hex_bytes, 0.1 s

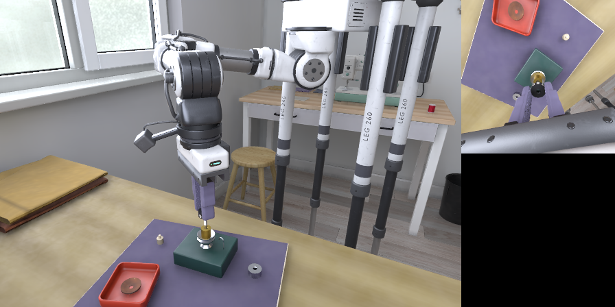R -47 281 438, 1 100 0, -45 0 89, 23. Camera 399, 0 38 92, 100 0 0

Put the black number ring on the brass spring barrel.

804805822800800800D28
